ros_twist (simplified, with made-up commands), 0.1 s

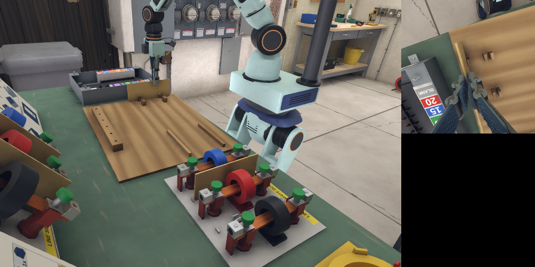R 314 -368 90, 0 0 -100, 6 100 0, 3. Base. Camera 816 727 491, -50 -72 -48, -83 55 5

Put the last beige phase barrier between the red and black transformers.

twist: {linear: {x: -0.002, y: 0.001, z: 0.044}, angular: {x: 0.00, y: 0.00, z: 0.00}}
gripper: {position: 0.000}
cmd_vel: {linear: {x: 0.000, y: 0.000}, angular: {z: 0.00}}
